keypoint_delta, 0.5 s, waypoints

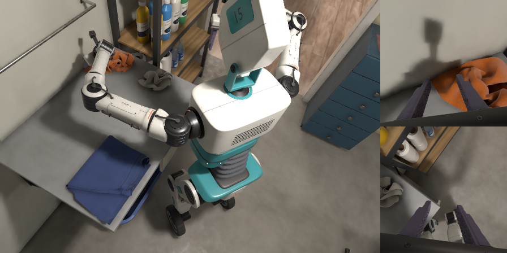R 229 799 988, -4 100 8, 100 4 2, 60. L -392 971 993, -47 77 44, 68 0 74, 60. Base. Camera 1201, 10 83 55, 99 -12 0

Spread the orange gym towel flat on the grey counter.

R500500500 L489531495505496505505504504 B500500500
